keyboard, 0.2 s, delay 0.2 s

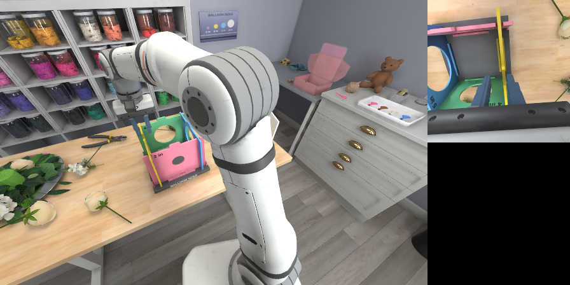R -248 360 443, -1 100 0, -89 -1 -46, 26. Camera 580, 0 69 73, 100 0 0

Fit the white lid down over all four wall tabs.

> d42 r5 w10 i1 e2
